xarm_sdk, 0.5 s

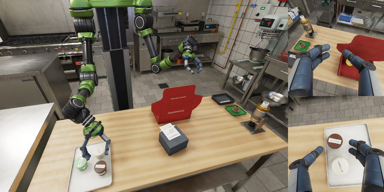R 786 -316 100, 57 -10 -82, -17 -99 0, 63, tips 0 -40 145, 12 40 147, -12 39 146. L 597 361 308, 82 1 -58, 0 -100 0, 30, tips 0 24 146, 12 -23 146, -12 -23 146. Base. Camera 1188 -241 672, -75 31 -58, 39 92 -1
right.set_servo_cartesian([786.1, -315.6, 99.8, -179.8, -35.0, -10.0])
right.set_gripper_position(421)
right.move_thumb(0.0, -40.3, 145.5)
right.move_index(11.5, 39.5, 146.8)
right.move_middle(-11.5, 39.1, 146.4)
left.set_servo_cartesian([597.2, 361.0, 308.1, -179.7, -54.9, 0.0])
left.set_gripper_position(201)
left.move_thumb(0.0, 24.3, 145.8)
left.move_index(11.5, -22.6, 146.4)
left.move_middle(-11.5, -22.6, 146.4)
base.move(0.0, 0.0, 0.0)

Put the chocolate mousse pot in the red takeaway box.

right.set_servo_cartesian([808.6, -317.4, 52.7, -179.8, -35.0, -10.0])
right.set_gripper_position(451)
right.move_thumb(0.0, -42.3, 145.4)
right.move_index(11.5, 41.5, 146.8)
right.move_middle(-11.5, 41.0, 146.4)
left.set_servo_cartesian([597.3, 360.9, 308.2, -179.5, -54.8, -0.1])
left.set_gripper_position(202)
left.move_thumb(0.0, 24.6, 145.8)
left.move_index(11.5, -22.9, 147.0)
left.move_middle(-11.5, -22.9, 147.0)
